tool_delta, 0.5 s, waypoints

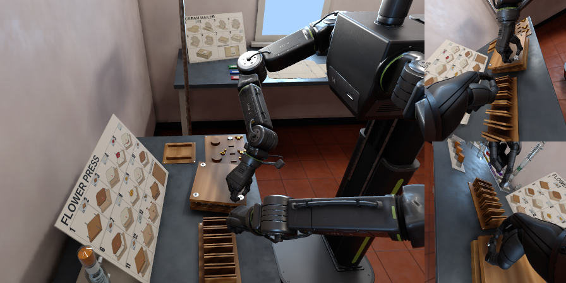R 84 673 582, 0 100 0, -74 0 -68, 7, tips 15 24 91, 15 51 92, 6 37 54, -8 35 49, -18 35 44. L 78 613 416, 0 100 0, 60 0 -80, 0, tips 28 -66 79, 24 -93 101, 4 -33 54, -8 -32 50, -18 -31 46. Base. Camera 736, 0 61 79, 100 0 0

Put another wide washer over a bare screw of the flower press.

R499500507500500500493t501505498i501495498m500500501r500500500l500500500 L500500500t500499500i500500500m500500500r500500500l500500501 B500500500
